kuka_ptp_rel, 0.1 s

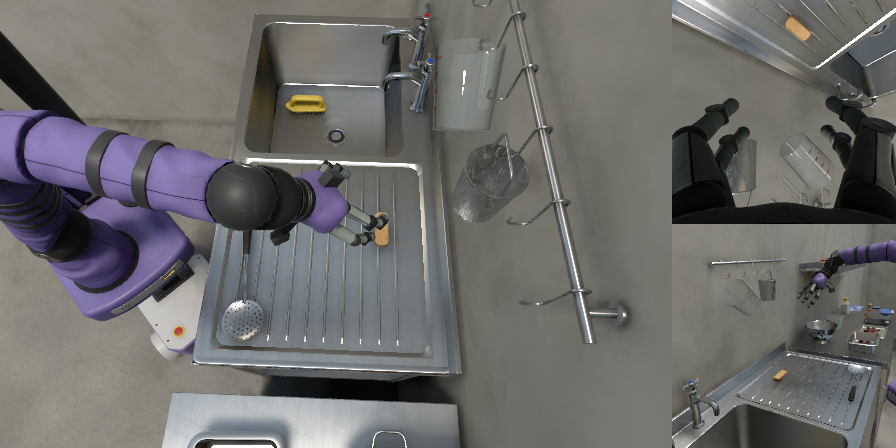R joints -37 17 -3 78 -146 -59 31, 477 432 396, 11 64 -76, -99 14 -2, 93, tips 18 -56 147, 18 53 147, -18 52 147, -18 -50 147. Torso joints 579. Camera 670 209 965, -30 28 -91, 68 73 0

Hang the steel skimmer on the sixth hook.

PTP_REL {A1 -0.50, A2 -0.18, A3 0.14, A4 1.62, A5 -1.92, A6 -1.35, A7 -1.62}
GRIP(76.9)
SET_thumb({thumb_x 0.0, thumb_y 3.0, thumb_z 0.0})
SET_index({index_x 0.0, index_y -3.1, index_z -2.4})
SET_middle({middle_x 0.0, middle_y -3.0, middle_z -3.4})
SET_ring({ring_x 0.0, ring_y 3.6, ring_z -5.0})
